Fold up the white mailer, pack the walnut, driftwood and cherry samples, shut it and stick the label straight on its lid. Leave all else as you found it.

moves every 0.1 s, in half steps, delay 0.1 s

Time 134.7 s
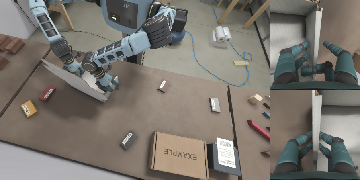C564 R419667353500600498591500459005t519490631i519511631m481510631r481489631e384590417 L475662325531594484586465462036t519529631i519477630m481477630r481480580e526578344

Lr500498505
hold
hold
Rt500504498i500485493m500487494r500507497 L499516507r500499502
Rt500506497i500481491m500483492r500511496 L490498511506500495500m500501500r500500502
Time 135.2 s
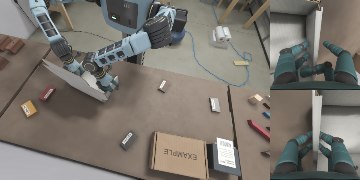C564 R419667353500600498591500459005t519490631i519511631m481510631r481489631e384590417 L475662325530594485586466463036t519529631i519477630m481477630r481480580e527578344

L484472514510500509500r500500503
Rt500507497r500511495 L484442514517500523500
R499500503i500483492r500512495 L496412511522500540500t500498500r500500502
R497502497 L509404500525500550500t500496500r500500502
R486502482 L515424480521500541500t500495500
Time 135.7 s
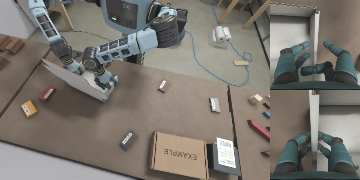C564 R419667352500600499591500459004t519489631i519509631m481509631r481489631e384590418 L473650327512599495591487460033t519527631i519478630m481477630r481479583e539574343

R473502464502502499500 L514454459r500499502
R462502449 L510476445506502508500t500497500
R456502445 L506484440
R456502445 L507486442500502500500
R460502450500502500500 L509488446
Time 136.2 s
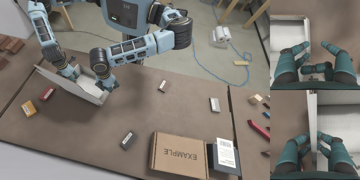C564 R411667343500600500591500458004t519488631i519509631m481509631r481489631e387592413 L475643316501600501591499458029t519523631i519478630m481477630r481479585e545575342

R473502464 L507492462
hold
hold
hold
hold
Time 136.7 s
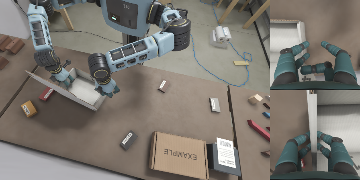C564 R408667338500600500590500457004t519488631i519509631m481509631r481489631e389594410 L476642311502600501591499458028t519523631i519478630m481477630r481479585e544576342

B501500505
B504500518
B509500536
B513501551
B514501558
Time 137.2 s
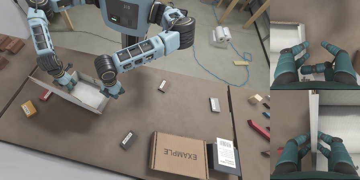C564 R417667326500600500594500466004t519488631i519509631m481508630r481488631e392594396 L487642307502600501595498467028t519523631i519478630m481477630r481479585e553576344

L504500498 B514501557
Ri500485492m500486493 B512500549
B508500534
B503500516
hold
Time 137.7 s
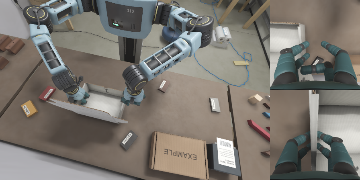C564 R435667310500600500598500481004t519488631i519509631m481508630r481487631e399593376 L508642301501600501598499482028t519523631i519478630m481477630r481479585e566576348

hold
hold
hold
R501498502500500500500t500507497i500488494m500489495r500511495 Lt500504500i500495501m500496501r500508519
Rt500503499i500495498m500496498r500504498 Lt500516500i500483501m500484501r500556546
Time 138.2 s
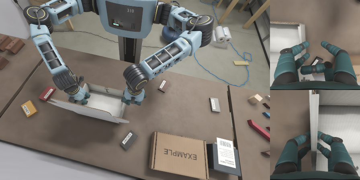C564 R435667310500600500598500481004t519488631i519509631m481508630r481488631e399594376 L507642301501600501598499482030t519523631i519477630m481477630r481479588e566576348

R501496502t500499500i500501500m500501500r500499500 Lt500519500i500481501m500481501r500556543
R501488502t500497500i500503500m500503500r500497500 Li500485500r500549527
R501452502t500495500i500505500m500504500r500495500 Lr500531507
R500410504500502500500t500484500i500518500m500518500r500484500 L502498504
R497380508500504500500t500474500i500528500m500529500r500474500 L508500508
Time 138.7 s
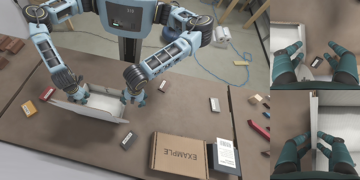C564 R435660310500600500598500480019t519481631i519516631m481515631r481481631e399591377 L507642301501600501598499482067t519542631i519459631m481459631r481538631e566576348

R491376515t500479500r500479500 L518502516500504500500
R475402528 L548508540500510500500
R459434545 L581512564500516500500
R447460552 L605516583499518503500
R442474552 L613518592501520502500
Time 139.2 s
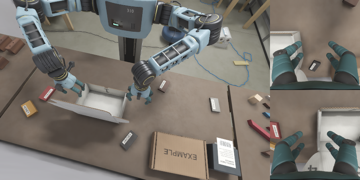C564 R429641316500600499598500479063t519460631i519539631m481540631r481461631e392583384 L519644310501600500597499475067t519542631i519459631m481458631r481542631e580575353

R445480544 L616520593501522502500
R448482536 L616520593502522499500
R453482527 L616520593502522499500
R454482525 L614520594502522499500
R456480524 L614520594502522499500
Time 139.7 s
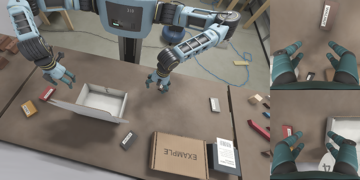C564 R418637324500600500598500479063t519460631i519540631m481540631r481460631e384582392 L544648329500600499592500460067t519542631i519459631m481458631r481542631e607584372

R460482522 L609520587502520499500
R472486515 L577514564502514499500
hold
L512502512
hold
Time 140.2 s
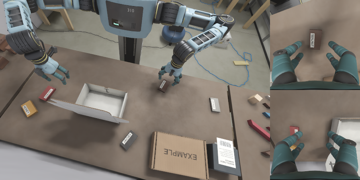C564 R413634326500600500598500479063t519460631i519540631m481540631r481460631e381582396 L558651341499600500587500451068t519542631i519459631m481458631r481542631e617598390

L501500502
hold
R500498504 L502516504500502500500
L500550500500506500500
L499574498500508500500
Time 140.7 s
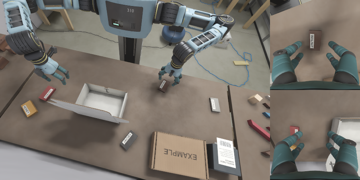C564 R413634326500600500598500479063t519460631i519540631m481540631r481460631e381582396 L558654341500600500587500450068t519542631i519459631m481458631r481542631e617598390

L499578498500508500500
L500568500
L501556502
L501540502
L501522502
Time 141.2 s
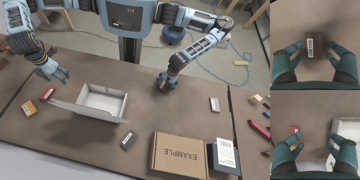C564 R413634326500600500598500479063t519460631i519540631m481540631r481460631e381582396 L558668340500600501585501447068t519542631i519459631m481458631r481542631e617599388

hold
hold
hold
Lt499494500i500506500m500506500r500495500
Lt499488500i500512500m500512500r500489500
L499500503t500488500i500512500m500512500r500488500
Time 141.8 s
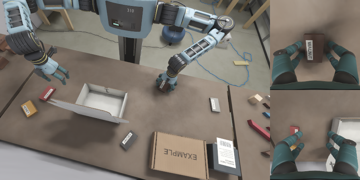C564 R413634326500600500598500479063t519460631i519540631m481540631r481460631e381582396 L558669340500600500585500447058t518537631i519463631m481463631r481538631e617599388

Lt500488500i500512500m500512500r500488500
Lt500496499i500506499m500506499r500494499
Lt500486496i500523494m500522494r500478494
Lt500475491i500539484m500538484r500463484
Lt500470488i500545478m500544478r500456478
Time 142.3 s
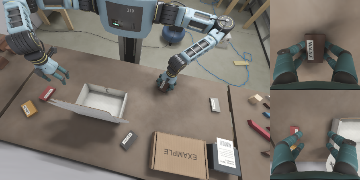C564 R413634326500600500598500479063t519460631i519540631m481540631r481460631e381582396 L558669340500600500585500447043t518529630i519470631m481470631r481529631e617599388

Lm500544478
Lr500458480
Li500545477
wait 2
L501450502
L497400499
L486368489500498500500
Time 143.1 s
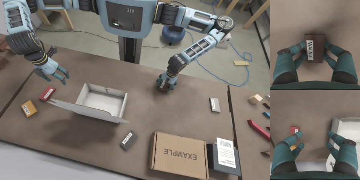C564 R413634326500600500598500479063t519460631i519540631m481540631r481460631e381582396 L558665340500600500585500447042t518528630i519470631m481470631r481529631e617599389

L473370473500492500500
L443402442500484500500
L415438413500476500500
L394468394500470500500
L382482388500468500500
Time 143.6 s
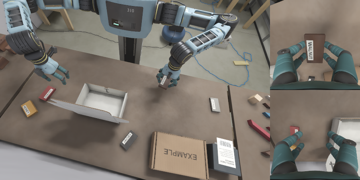C564 R413634326500600500598500479063t519460631i519540631m481540631r481460631e381582396 L548644329500600500590500456042t518528630i519470631m481470631r481529631e607586372

L371488398498472501500
L362492412498476501500
L352494434496482502500
L344498454496486502500
L338500470496490502500
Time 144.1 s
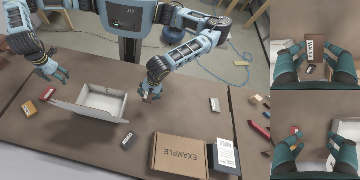C564 R412634326500600500598500479063t519460631i519540631m481540631r481460631e381582396 L520642309501600501596499473042t518528630i519470631m481470631r481529631e579579351

L335502479e350500458
L333500485497496503500e345506471
L339504487497496503500
L359524488
L388548489496496502500
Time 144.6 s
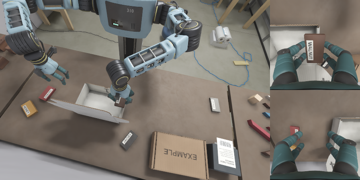C564 R412634326500600500598500479063t519460631i519540631m481540631r481460631e381582396 L485643304501600501598499478042t518528630i519470631m481470631r481529631e547581345

L431574492
L466590493
L491594495
L500588496
L502574499
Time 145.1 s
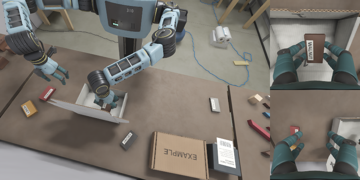C564 R412634326500600500598500479063t519460631i519540631m481540631r481460631e381582396 L473659302501600500598499479042t518528630i519470631m481470631r481529631e536592345

L503556501
L503534503
L503514501
L503504501
hold
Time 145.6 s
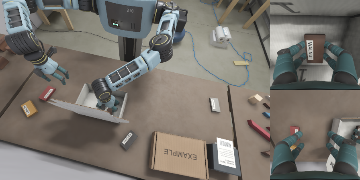C564 R412634326500600500598500479063t519460631i519540631m481540631r481460631e381582396 L473669302500600500598500479042t518528630i519470631m481470631r481529631e535595345

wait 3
L505500502
hold
Lt500472490m500544477
hold
hold
Rt500505500i500495500m500495500r500505500 L504498500t500484496i500527491m500527491r500475492
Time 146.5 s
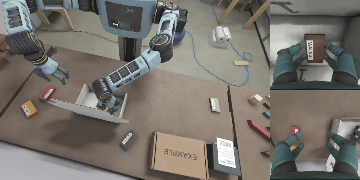C564 R412634326500600500598500479063t519460631i519540631m481540631r481460631e381582396 L474669302500600500598500479042t519528630i519470631m481470631r481529631e535595344

L504496500t500498500i500503500m500503500r500498500
Rt500505500i500495500m500495500r500505500 Lt500502500i500498500m500498500r500502500
Rt500505500i500495500m500495500r500505500 L503486503t500503500i500496500m500496500r500504500
Rt500505500i500495500m500495500r500505500 L502446504t500509500i500492500m500492500r500509500
Rt500501500i500499500m500499500r500501500 L504402505t500513500i500488500m500488500r500512500
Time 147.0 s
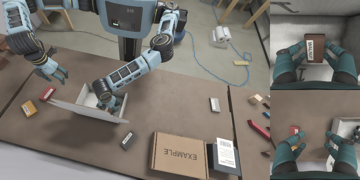C564 R412635326500600500598500479049t519468631i519533631m481533631r481467631e381582396 L474666302500600500598500479052t518533630i519466631m481466631r481534631e536594344

Rt500507499i500489499m500490499r500510499 L511370506t500509500i500492500m500492500r500509500
Rt500501500i500498500m500498500r500502500 L528368509
Rt500506499i500491499m500491499r500509499 L572402514502498499500r500501500
Rt500498500i500502500m500502500r500498500 L616442520
L649476525
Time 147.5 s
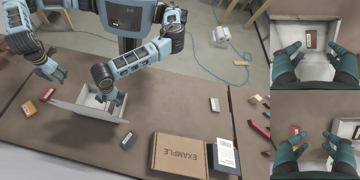C564 R412635326500600500598500479037t519473630i519526631m481526630r481474631e381582396 L483643304500600499598500480068t518542631i519458631m481458631r481542631e549581345

L664492528502496499500t500500501e654478521
L666498529e649486534
L666498529502496499500
R504500500 L665500525502496499500
R509502496501500502500 L666504523
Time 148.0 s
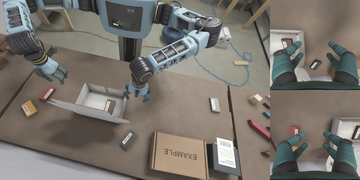C564 R412634326500600500598500479043t519470631i519529631m481530631r481470631e381582396 L518642309499600499598500482068t518542631i519458631m481458631r481542631e582578353

R518508492500500504500 L665508516504496498500
R527512486 L666512509504496498500
R532514484501500506500 L666512505502496499500
R535514480501500506500 L666514503501494497500
R537514479501500506500 L665516501e564534570
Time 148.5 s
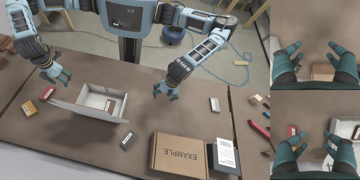C564 R418637323497600501598504479043t519470631i519529631m481530631r481470631e385582391 L553644311499600499599501485068t518542631i519458631m481458631r481542631e604586369

R537516479501500506500 L667516500501494497500
R538516481501500506500 L666516498
R538516481501500506500 L667516500501496497500
R538516481501500506500 L665516501501496497500
R535516480501500506500 L665514501501494497500
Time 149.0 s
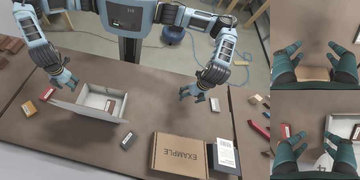C564 R426640318492600502597508479043t519470631i519529631m481530631r481470631e392582384 L588647310499600500599501488068t518542631i519458631m481458631r481542631e614594383

R535516480501500506500 L665514501
R535516480501500506500 L667514500501494497500
R535516480501500506500 L665516501
R534516483 L656514501498496496500
R523512488499500503500 L611508503498496496500
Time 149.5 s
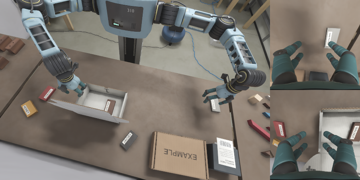C564 R434644313487599503597513479043t519470631i519529631m481530631r481470631e400583377 L623650309498600500600502492068t518542631i519458631m481458631r481542631e616596386

L558502503
hold
R499498503500500500500 L503498503
hold
hold
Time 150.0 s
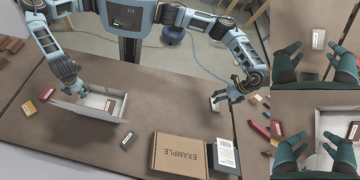C564 R435645312486599503597514479043t519470631i519529631m481530631r481470631e402584376 L630651309500600500600500493068t518542631i519458631m481458631r481542631e615596385

hold
hold
R497500503
R495500504 L495496504
hold
hold
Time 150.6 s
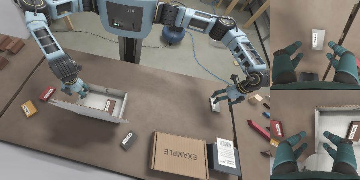C564 R435645312486599503597514479043t519470631i519529631m481530631r481470631e402584376 L630651309500600500600500493068t518542631i519458631m481458631r481542631e616596385

hold
R498498501i500497500m500497500r500504500 L496498502
Rr500507502
Rr500517496
Rr500517495
Rr500516494
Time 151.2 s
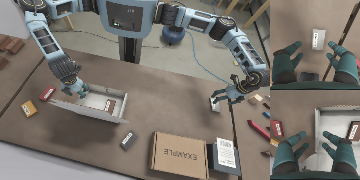C564 R435645312486599503597514479041t519470631i519527631m481528631r481481630e402584376 L630651309500600500600500493068t518542631i519458631m481458631r481542631e616596385

Rr500516493
Rr500515492
Rr500514491
Rr500514490
Rr500513490
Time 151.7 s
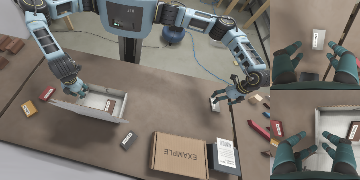C564 R435645312486599503597514479041t519470631i519527631m481527631r481503619e402584376 L630651309500600500600500493068t518542631i519458631m481458631r481542631e616596385

Rr500512489
Rr500511488
Rr500508489
Rr500506491
R497510503500500504500r500503492
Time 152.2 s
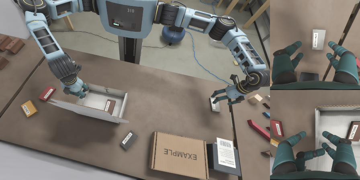C564 R435645312486599503597514479041t519470631i519527631m481527631r481519603e402584376 L630651309500600500600500493068t518542631i519458631m481458631r481542631e616596385

R497532503502500510500r500502493
R495550504504500518500r500501493
R495558502505500522500r500501493 L499498503
R491558504504500524500r500500494
R487550506505500526500r500500494
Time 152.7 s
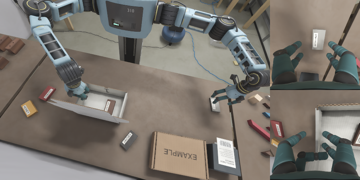C564 R434653312476597506595525480041t519470631i519527631m481527631r481522593e407587373 L630651309500600500600500493068t518542631i519458631m481458631r481542631e616596385

R485542507504500524500r500500494
R487534506503500516500r500500494
R491526504
R491524504
R491524504i500500501m500499501r500499499
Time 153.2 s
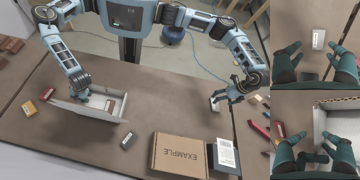C564 R432661313464593508591537480041t519470631i519527631m481527631r481521584e410590371 L630651310500600500600500493068t518542631i519458631m481458631r481542631e616596385

R491528504501500502500i500501501r500499501
R491528504m500499502r500500506
Ri500500501
Ri500498501m500498501r500499508
Rm500497500r500499509
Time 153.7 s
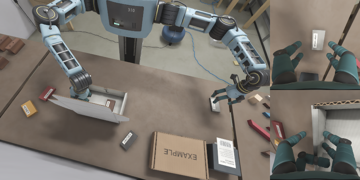C564 R432662313464593506591537480042t519470631i519528632m481528632r481521579e410591371 L630651310500600500600500493068t518542631i519458631m481458631r481542631e616596385

hold
hold
R499512503504500500500
R507502501503498497500
R513488499502498495500i500500499m500500499r500501506
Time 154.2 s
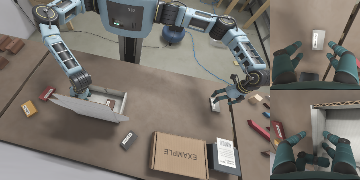C564 R432662313465593506591536479041t519470631i519527632m481527632r481520580e410590371 L630651310500600500600500493068t518542631i519458631m481458631r481542631e615596385

R517474499501500488500i500500498m500501498r500502504
R517452499497500479500m500501499r500503503
R512432501494500468500r500502501
R501420502490500454500i500501500r500500499
R492416501490500448500r500499499
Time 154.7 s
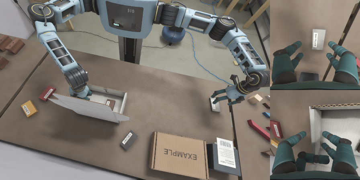C564 R435654312478598504595522480041t519470631i519527630m481527631r481522586e404587374 L630651309500600500600500493068t518542631i519458631m481458631r481542631e616596385

R489438500491500460500i500500501
R492466501495500478500
hold
hold
hold
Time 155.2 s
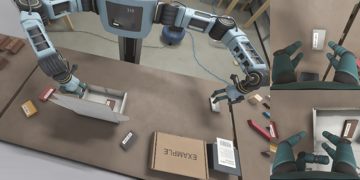C564 R435644312500600500598500479041t519470631i519527631m481527631r481521585e397586379 L630651310500600500600500493068t518542631i519458631m481458631r481542631e616596385

hold
R446506511500504500500t500491501i500512500m500512501r500465541e476498520
R393512521500506500500t500488500i500515499m500515500r500439546
R353516528500510500500
R341518531500510500500i500508500r500461513
